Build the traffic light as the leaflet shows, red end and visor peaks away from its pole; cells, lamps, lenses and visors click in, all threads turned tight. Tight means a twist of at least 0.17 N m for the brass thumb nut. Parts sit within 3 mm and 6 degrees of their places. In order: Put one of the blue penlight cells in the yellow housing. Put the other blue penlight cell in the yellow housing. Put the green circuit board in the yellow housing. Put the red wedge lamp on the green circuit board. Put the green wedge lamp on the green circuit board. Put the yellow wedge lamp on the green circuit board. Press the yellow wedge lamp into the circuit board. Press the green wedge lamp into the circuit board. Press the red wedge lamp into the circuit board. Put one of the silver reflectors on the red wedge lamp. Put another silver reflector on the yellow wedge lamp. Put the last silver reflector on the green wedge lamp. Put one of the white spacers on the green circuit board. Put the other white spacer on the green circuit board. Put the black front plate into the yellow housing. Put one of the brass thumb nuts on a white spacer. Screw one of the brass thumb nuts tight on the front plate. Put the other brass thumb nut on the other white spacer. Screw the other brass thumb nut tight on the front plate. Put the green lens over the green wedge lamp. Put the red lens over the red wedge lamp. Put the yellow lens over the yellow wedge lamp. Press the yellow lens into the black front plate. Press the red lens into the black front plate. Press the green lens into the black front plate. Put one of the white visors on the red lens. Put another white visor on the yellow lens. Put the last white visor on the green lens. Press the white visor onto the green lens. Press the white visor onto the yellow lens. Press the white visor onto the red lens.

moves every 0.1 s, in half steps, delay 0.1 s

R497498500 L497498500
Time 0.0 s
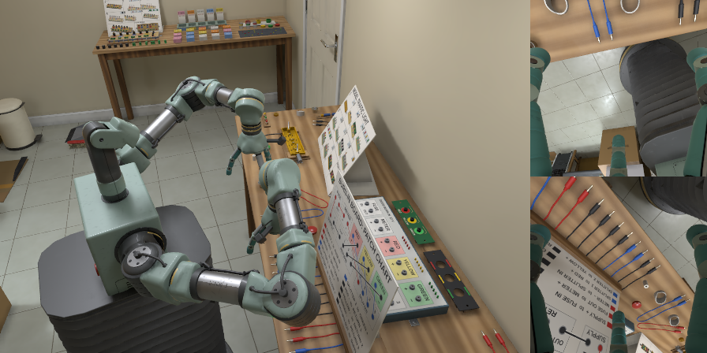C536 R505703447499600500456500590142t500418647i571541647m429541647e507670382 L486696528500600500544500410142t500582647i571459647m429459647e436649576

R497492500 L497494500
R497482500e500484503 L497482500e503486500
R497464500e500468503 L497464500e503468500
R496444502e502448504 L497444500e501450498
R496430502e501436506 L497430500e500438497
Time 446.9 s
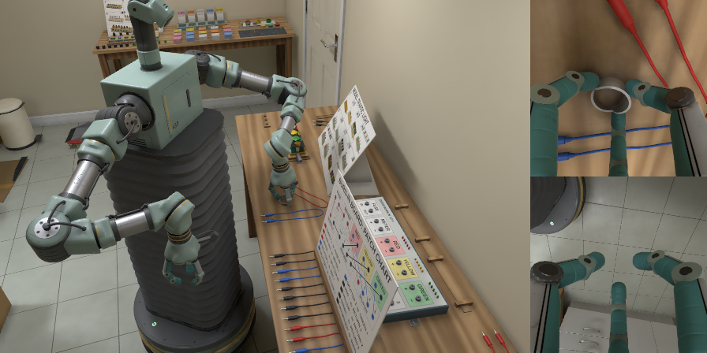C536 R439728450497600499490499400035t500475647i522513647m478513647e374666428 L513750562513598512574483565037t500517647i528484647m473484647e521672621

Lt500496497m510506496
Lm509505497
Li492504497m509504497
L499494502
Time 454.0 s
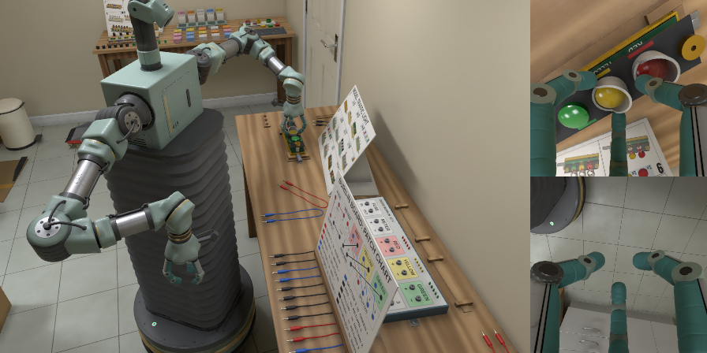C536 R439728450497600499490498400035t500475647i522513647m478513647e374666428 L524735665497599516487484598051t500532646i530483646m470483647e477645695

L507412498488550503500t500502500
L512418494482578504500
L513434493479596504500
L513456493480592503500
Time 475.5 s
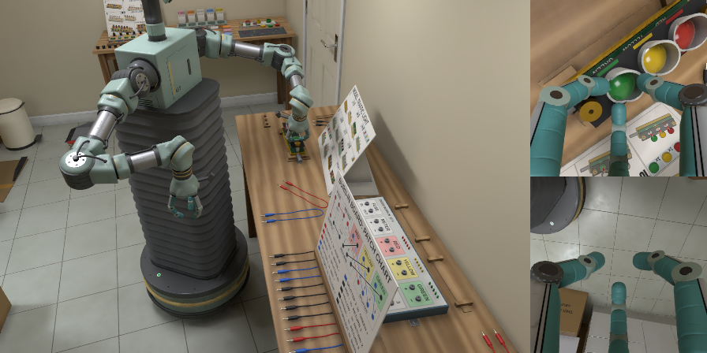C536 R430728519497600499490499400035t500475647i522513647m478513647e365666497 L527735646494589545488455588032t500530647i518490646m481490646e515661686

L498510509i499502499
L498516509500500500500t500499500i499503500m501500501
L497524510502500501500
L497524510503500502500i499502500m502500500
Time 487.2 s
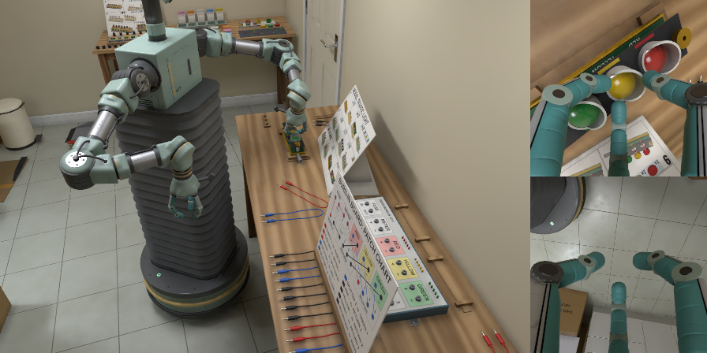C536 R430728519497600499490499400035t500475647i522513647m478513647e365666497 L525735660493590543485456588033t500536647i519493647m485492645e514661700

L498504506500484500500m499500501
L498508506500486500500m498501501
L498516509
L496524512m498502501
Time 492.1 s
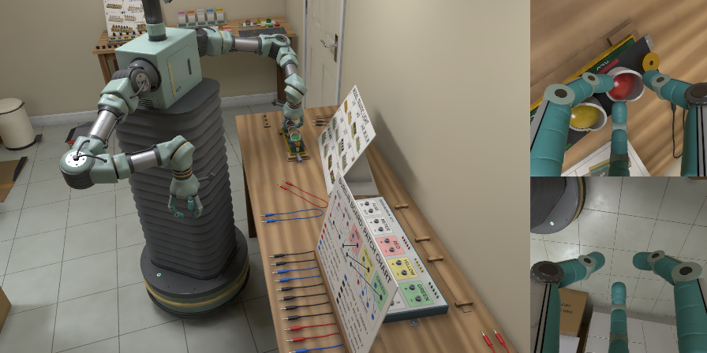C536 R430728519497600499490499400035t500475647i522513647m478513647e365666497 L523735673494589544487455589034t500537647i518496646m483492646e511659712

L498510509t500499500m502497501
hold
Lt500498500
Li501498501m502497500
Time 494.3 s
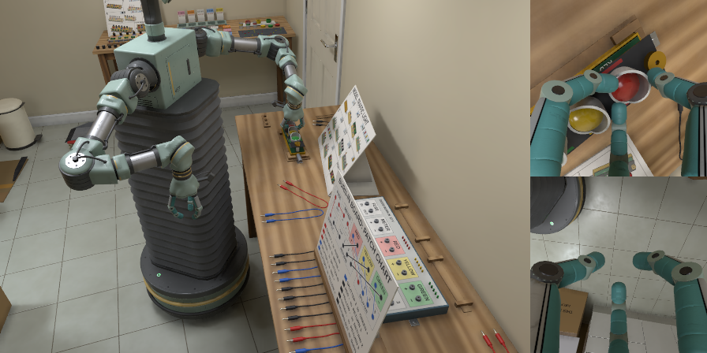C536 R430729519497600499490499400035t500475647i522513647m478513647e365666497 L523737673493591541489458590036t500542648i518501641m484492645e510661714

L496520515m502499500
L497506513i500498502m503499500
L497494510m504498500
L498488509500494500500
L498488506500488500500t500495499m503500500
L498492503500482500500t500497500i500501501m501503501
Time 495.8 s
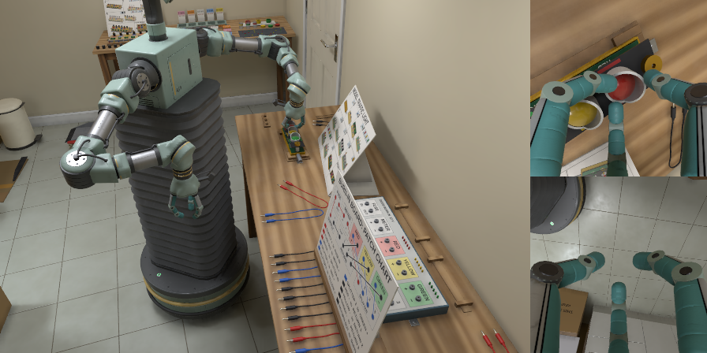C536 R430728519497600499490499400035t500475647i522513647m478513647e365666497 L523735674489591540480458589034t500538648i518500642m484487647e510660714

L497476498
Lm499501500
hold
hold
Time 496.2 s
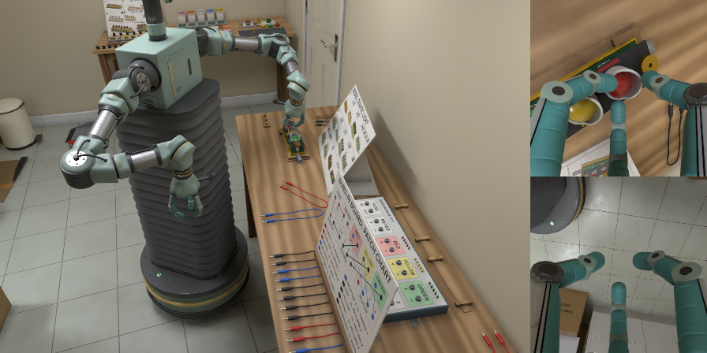C536 R430728519497600499490499400035t500475647i522513647m478513647e365666497 L523733673488591540480458588032t500536647i518500643m484491646e510659714

hold
Li500496502m498499500
hold
Li500496502
Li500496501
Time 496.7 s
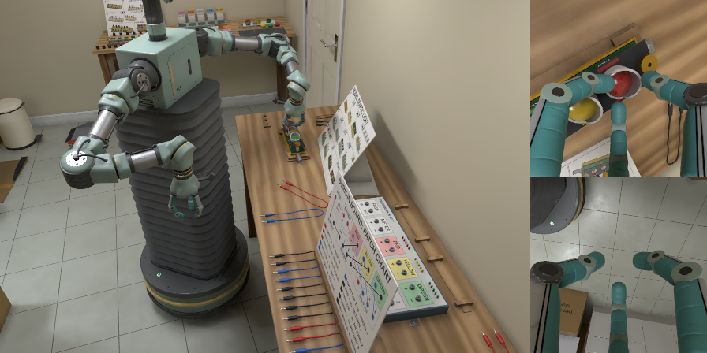C536 R430728519497600499490499400035t500475647i522513647m478513647e365666497 L523732673488591540480458588034t500536647i518497644m482490647e510659714

Li500496501
Li500496501
Li499496501
Li500497501
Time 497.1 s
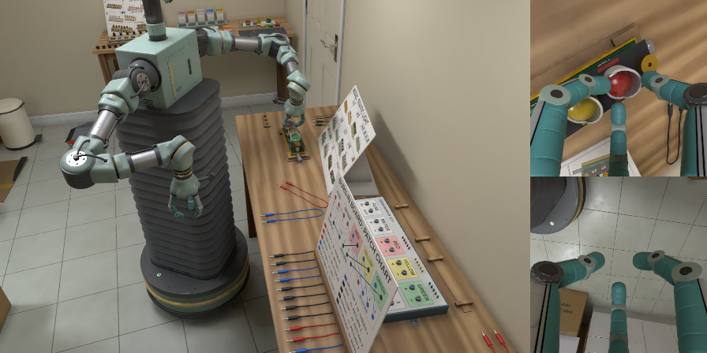C536 R430728519497600499490499400035t500475647i522513647m478513647e365666497 L523732673489591540480458588035t500536647i518492645m482489647e510659714

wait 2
L499502502504496498500
L499506502507492498500
L499512502
L499514502
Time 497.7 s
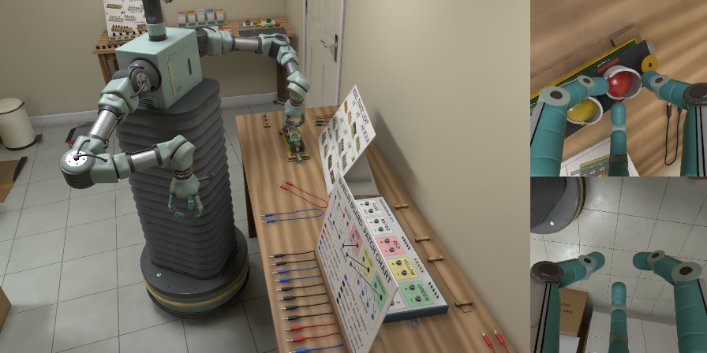C536 R430728519497600499490499400035t500475647i522513647m478513647e365666497 L523733673488590542477457587035t500536647i518490646m482489647e510659713

L496512502503504500500
L496506502500514500500
L493502502500522500500
L494500501500526500500t500499500
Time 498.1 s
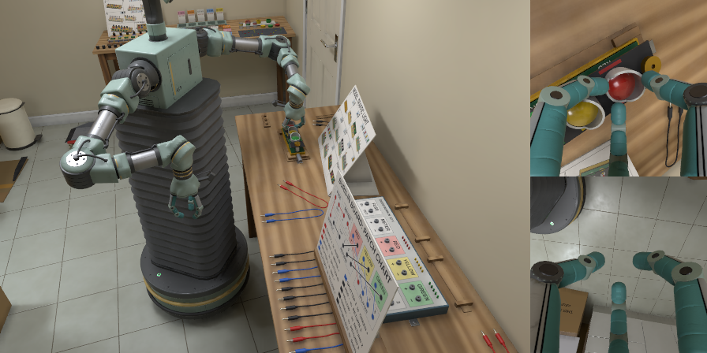C536 R430728519497600499490499400035t500475647i522513647m478513647e365666497 L523735673489589543479455587035t500536647i518490646m482489647e511660712

L495504504500522500500t500498500
L496508505500516500500
L498508503500510500500t500498500i501500501
L499508504t500497500
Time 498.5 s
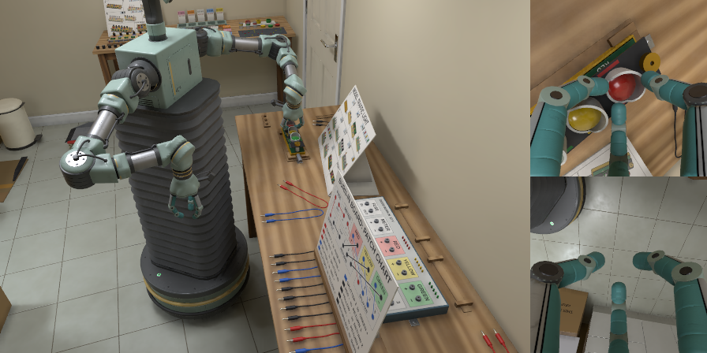C536 R430728519497600499490499400035t500475647i522513647m478513647e365666497 L522735673494589545489455589035t500535647i518490646m482490646e511659712

hold
Lm501500500
Lt500498499i499500500m502500500
hold
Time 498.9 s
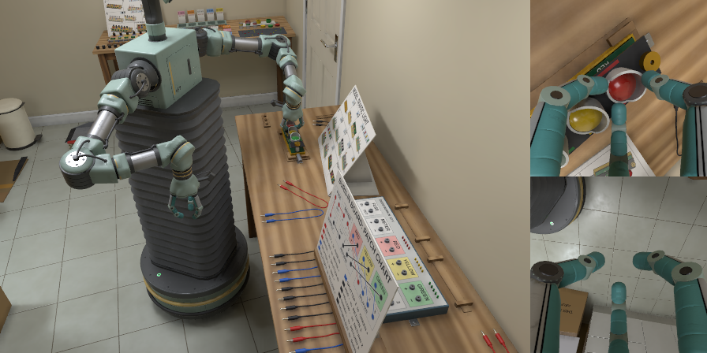C536 R430728519497600499490499400035t500475647i522513647m478513647e365666497 L523735673495589545490455589036t500536648i519490647m482490646e511659712

L499504504
L498500503500502500500
L498496503500506500500
L498496503500512500500
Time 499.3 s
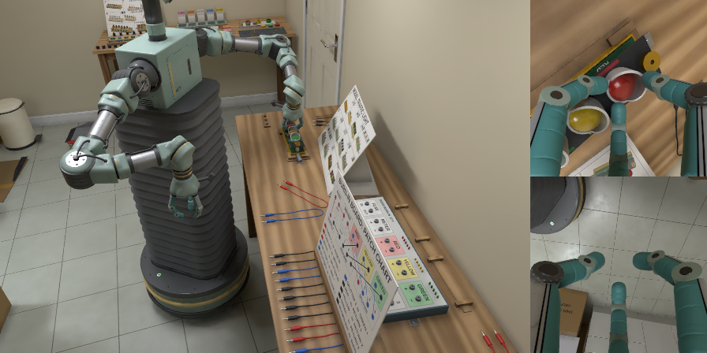C536 R430728519497600499490499400035t500475647i522513647m478513647e365666497 L523735673495589545491454588036t500536647i519489647m482490647e511659712

L496496502500518500500i499500499m499500500
L496500502500518500500
L496504505500516500500i498501499
L498514506m500501499
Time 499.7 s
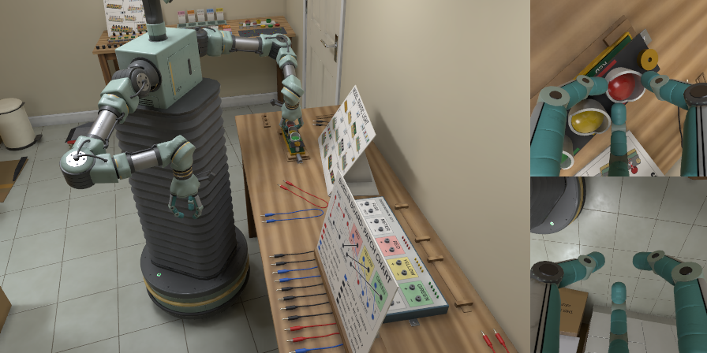C536 R430728519497600499490499400035t500475647i522513647m478513647e365666497 L522735673499589546498454589036t500535647i519489647m481489647e511659711

L498520509i498502499m501501499
L498520509m502500500
L498518509
Li500499501m501499501
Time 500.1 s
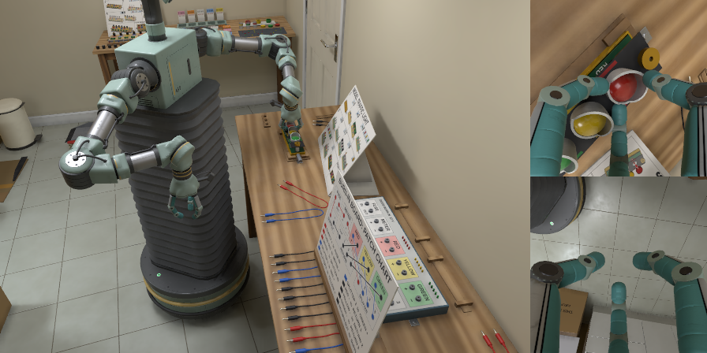C536 R430728519497600499490499400035t500475647i522513647m478513647e365666497 L522736673500589546501454589037t500537647i518490646m481490646e511659711

Li499499501
hold
Li498499501
L498512509i497498501
L500502507t500497500
L499492504497498500500
L500492503497492500500
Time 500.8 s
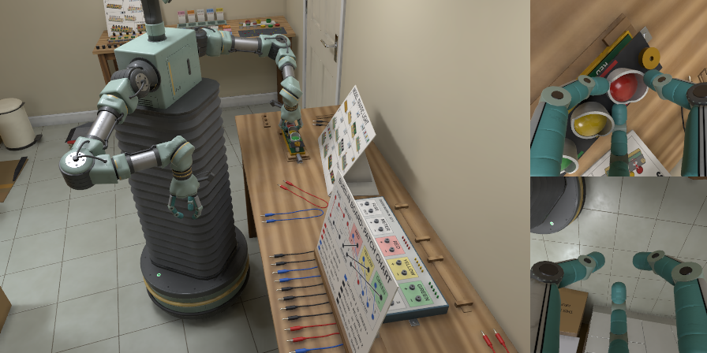C536 R430728519497600499490499400035t500475647i522513647m478513647e365666497 L522736673500588547501453588037t500538647i518490647m481490647e511659711

L500494503497486500500i500501499
L500496503500482500500m502501499
L500496503500482500500m501501500
L500498503i499501499
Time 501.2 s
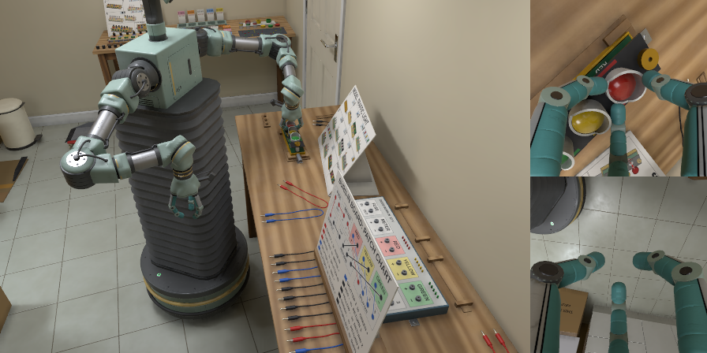C536 R430728519497600499490499400035t500475647i522513647m478513647e365666497 L522735673498589546497454589037t500536647i519489647m481488647e511659711

Lm501500500
hold
hold
L500488500
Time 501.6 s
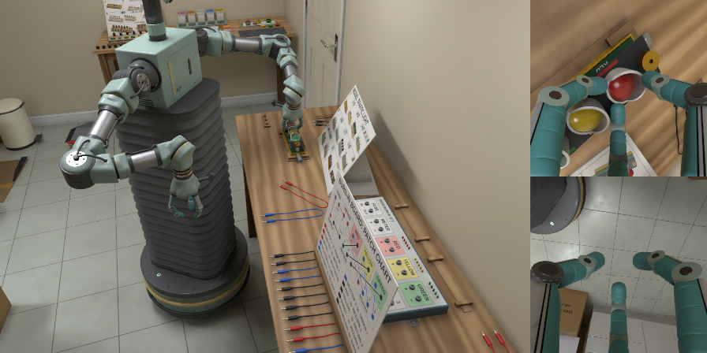C536 R430728519497600499490499400035t500475647i522513647m478513647e365666497 L523735673495589546492454588037t500536647i519489647m481488648e511659711

L500478497
L500478497
hold
L499492502
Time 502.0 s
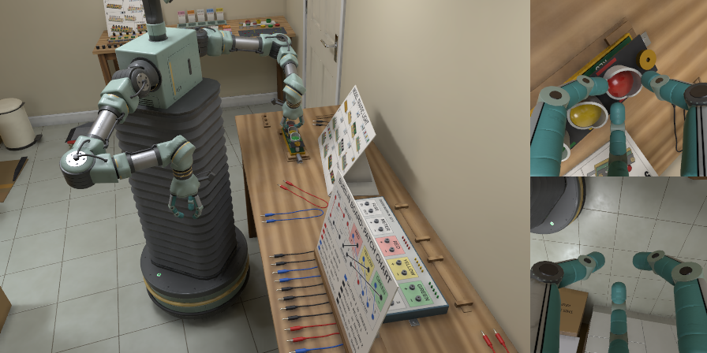C536 R430728519497600499490499400035t500475647i522513647m478513647e365666497 L523733673495589546492454588036t500535647i518489646m482488647e511658711

hold
hold
hold
Lm500501499
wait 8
L499498502498494499500
L499500502498488499500
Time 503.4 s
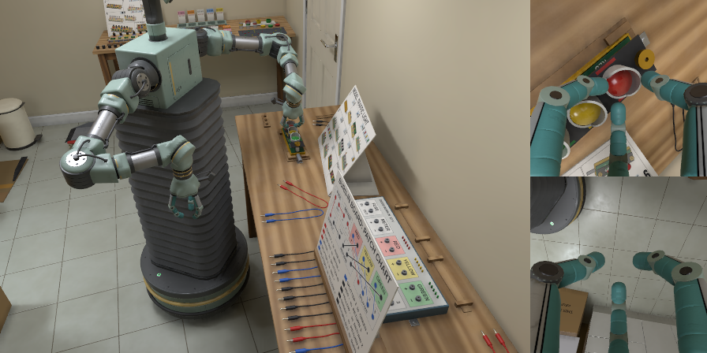C536 R430728519497600499490499400035t500475647i522513647m478513647e365666497 L523733673495589546492454588035t500535647i518489646m482489646e511657711

L500500503498480499500
L502502504497476500500
L503502502497474500500
L503504502498474499500
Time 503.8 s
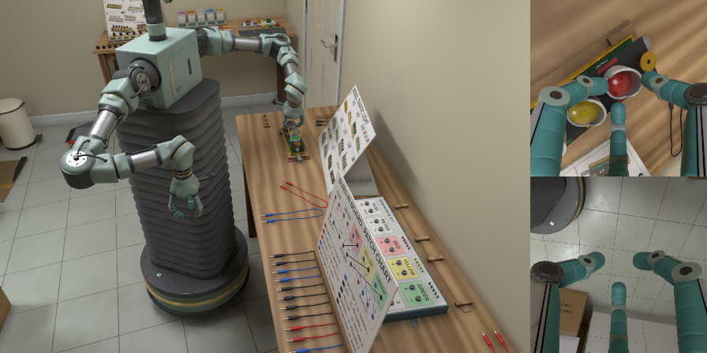C536 R430728519497600499490499400035t500475647i522513647m478513647e365666497 L523733673492589545485455588035t500535647i518489646m482489646e511658712

L500506503498478499500
L500508503
L498508503500496500500
L498506503500506500500
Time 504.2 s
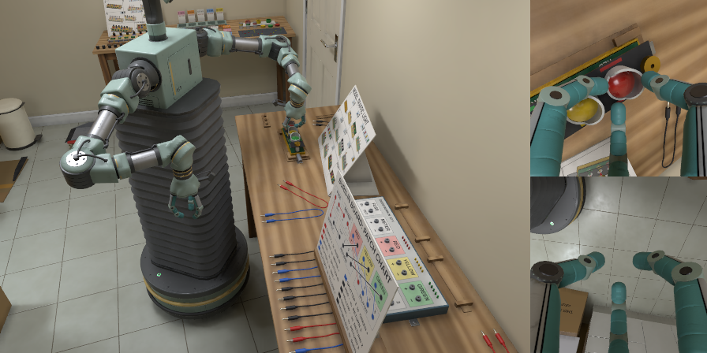C536 R430728519497600499490499400035t500475647i522513647m478513647e365666497 L523734673487590543474455586035t500535647i518489646m482489646e511660712

L496502502500514500500
L496500502500522500500
L494498501500526500500t500499500
L494500501500528500500
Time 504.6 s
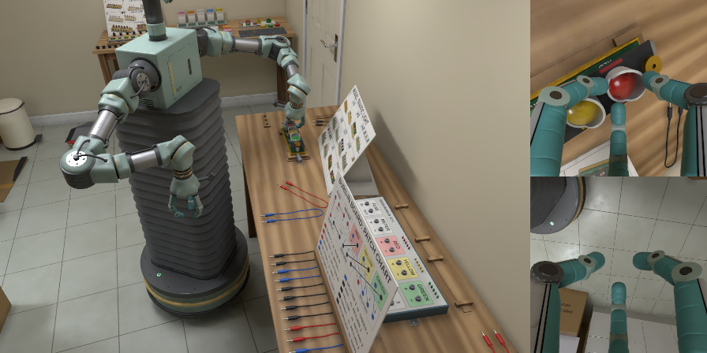C536 R430728519497600499490499400035t500475647i522513647m478513647e365666497 L523735673489589543478455587035t500535647i518489646m482489646e511660712

L496504502500522500500t500498500
L498508503500516500500
L499508504
L499506504t500498500i500500501
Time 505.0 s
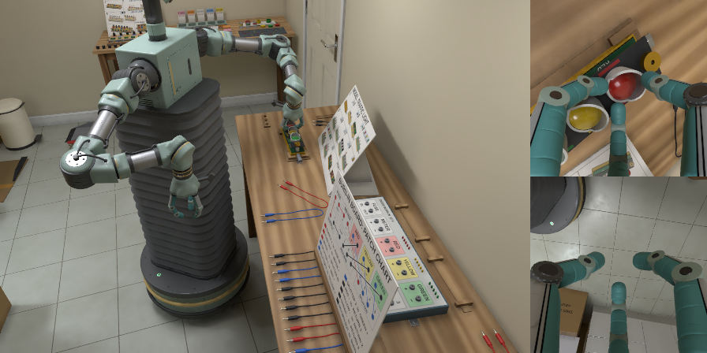C536 R430728519497600499490499400035t500475647i522513647m478513647e365666497 L523735673494589545489455589035t500535647i518489646m482489646e511660712

Li500501501
hold
hold
L500512507
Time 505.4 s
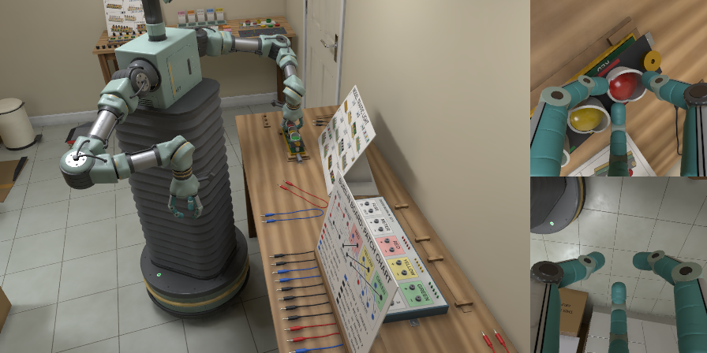C536 R430728519497600499490499400035t500475647i522513647m478513647e365666497 L523735673495589545491455589035t500535647i518490647m482489646e511660711

L498520509500500500500
hold
hold
Li500499499m500501500
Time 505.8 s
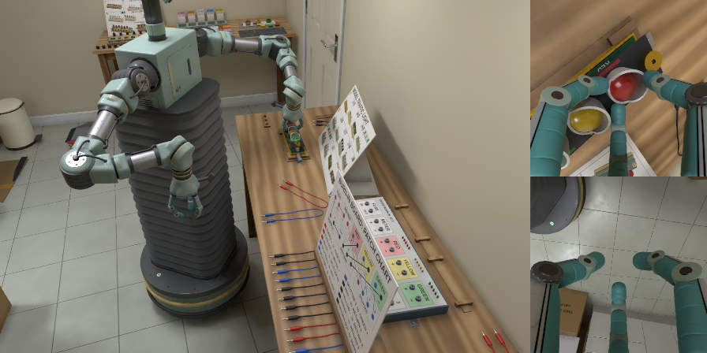C536 R430728519497600499490499400035t500475647i522513647m478513647e365666497 L523736673495589546491454588036t500537647i518490647m482489646e511660711

hold
Lm500501501
L498514509
L498512509
L498502506497502500500t500497500e500496503
L498494503
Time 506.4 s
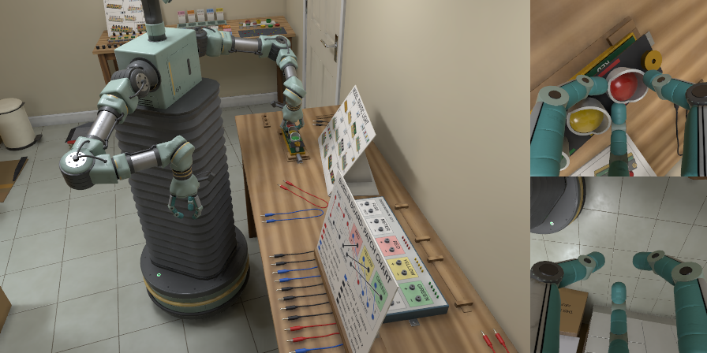C536 R430728519497600499490499400035t500475647i522513647m478513647e365666497 L523736673495588546491453588037t500537647i519489646m483490647e511660711

L498492503497508500500
L496492502497512500500
L496496502497516500500
L496496502497516500500t500499500
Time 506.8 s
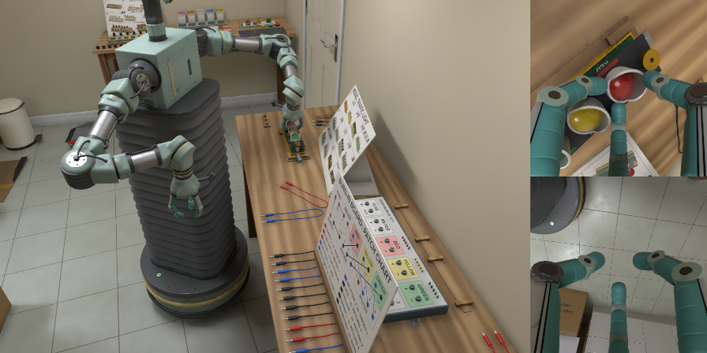C536 R430728519497600499490499400035t500475647i522513647m478513647e365666497 L523735673497589546494454588037t500536647i519488646m482489648e511658711

L496498502500512500500i500500499
Lt500498500
hold
hold
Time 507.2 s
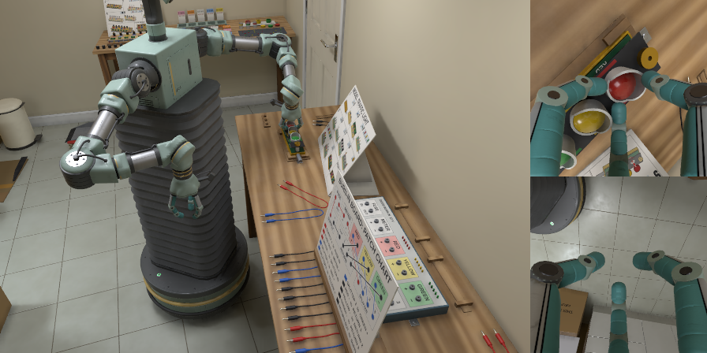C536 R430728519497600499490499400035t500475647i522513647m478513647e365666497 L522735673500589546500454589036t500535647i519488646m481490648e511658711

Lt500498500
hold
L499498502
L500488500t500498500
L501480498
L501480498t500498500m499500500
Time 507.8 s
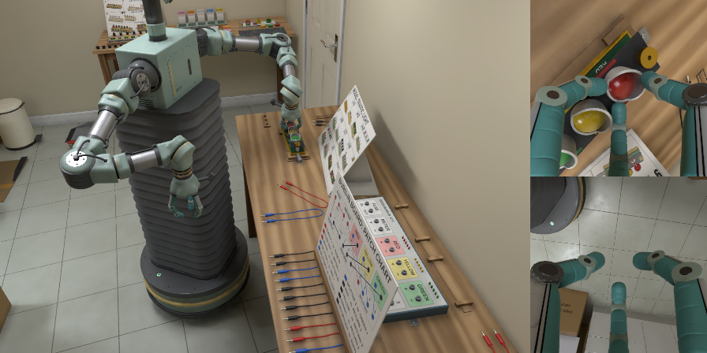C536 R430728519497600499490499400035t500475647i522513647m478513647e365666497 L522735673500589546500454589035t500534647i519488645m481490648e512658711

Lm499500500
hold
hold
L499496502
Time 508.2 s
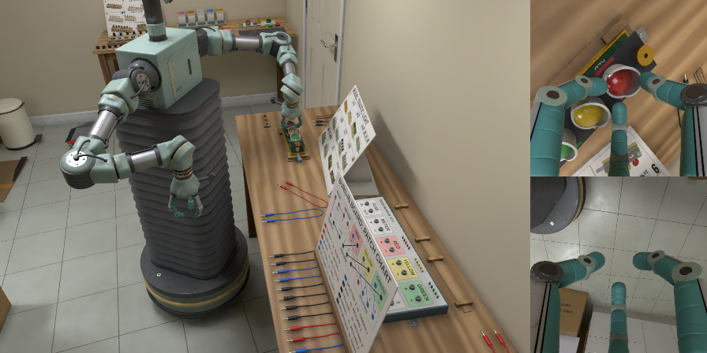C536 R430728519497600499490499400035t500475647i522513647m478513647e365666497 L523733672500589546501454589035t500533647i519488645m481490648e512656711

hold
Li499502500m503500499
hold
Li498502500
hold
Li498501501
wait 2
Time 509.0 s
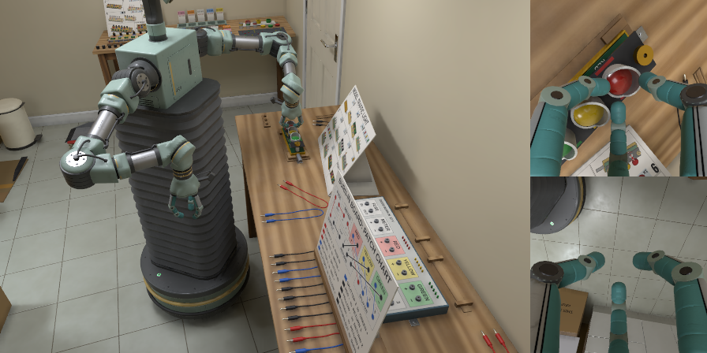C536 R430728519497600499490499400035t500475647i522513647m478513647e365666497 L523733672500589546500454589031t500533647i516491646m483490647e512656711

Li500500501
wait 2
L500500503498496499500
L500504503497492500500
L500508503497488500500
L500510503497488500500
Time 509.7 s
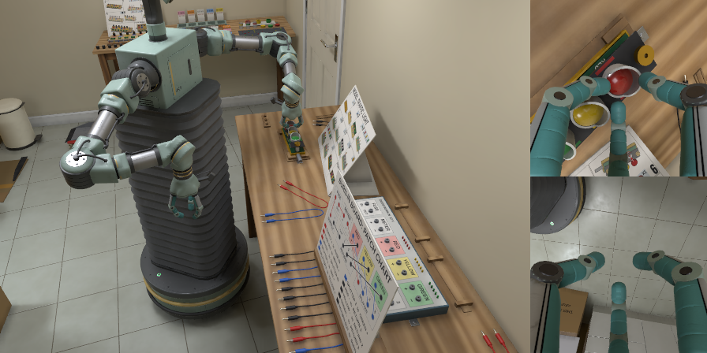C536 R430728519497600499490499400035t500475647i522513647m478513647e365666497 L523733672499589546498454589031t500533647i516491647m483490647e512656711

L500510503498488499500
L499508504498488499500
L500504503498486499500
L500502503500484500500
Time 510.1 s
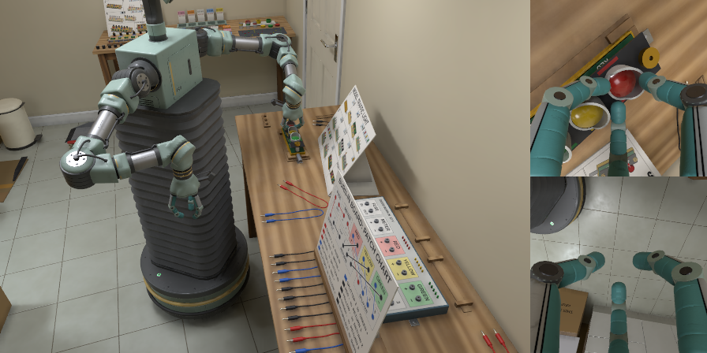C536 R430728519497600499490499400035t500475647i522513647m478513647e365666497 L523735673496589545493455589031t500533647i517491647m483490647e511658711

L499506504500486500500t500499500i500499499
L499510504500488500500t500498500
hold
L498508506i501499500
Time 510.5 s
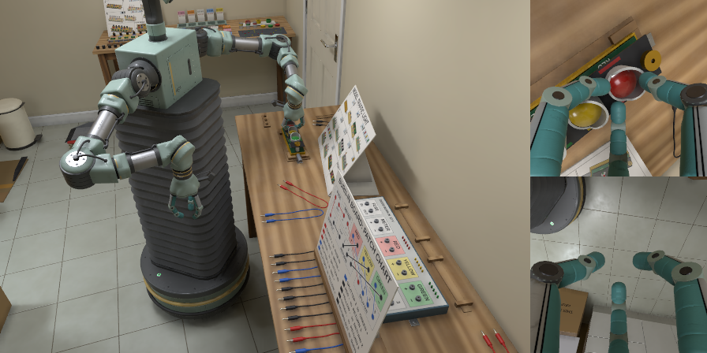C536 R430728519497600499490499400035t500475647i522513647m478513647e365666497 L523735673493589545486455588031t500533647i517491646m483490647e511659711

Lt500498500i501499501
Li499499501
hold
Li498501500
L498508506
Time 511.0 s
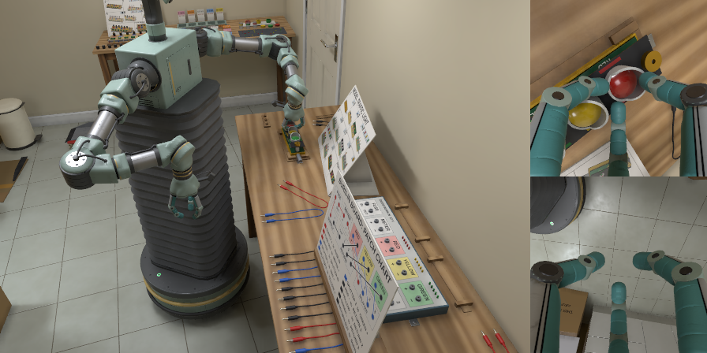C536 R430728519497600499490499400035t500475647i522513647m478513647e365666497 L523735673493589545485455588032t500533648i517490647m483490647e511659711

L498514506502500501500
L498522509503500502500
hold
Li501500500
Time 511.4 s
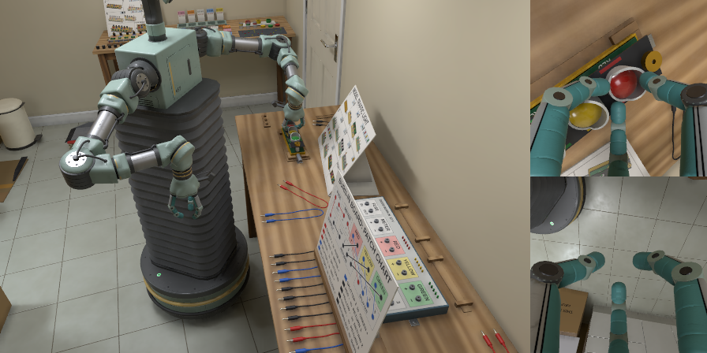C536 R430728519497600499490499400035t500475647i522513647m478513647e365666497 L523735673492589546485454587032t500533648i516490647m483490647e511659710

L497520510
Lt500498500
hold
Li500501499
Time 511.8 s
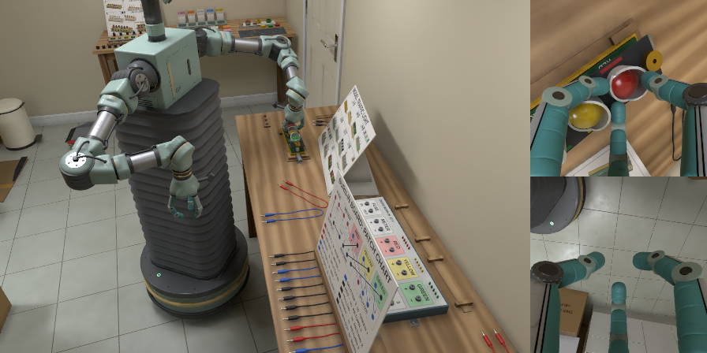C536 R430729519497600499490499400035t500475647i522513647m478513647e365666497 L523736672492587548485452586033t500535647i517490647m483490647e512660709

L497514510
L498504509
L498494506t500498500i499501500
L498492506494494501500i498501500
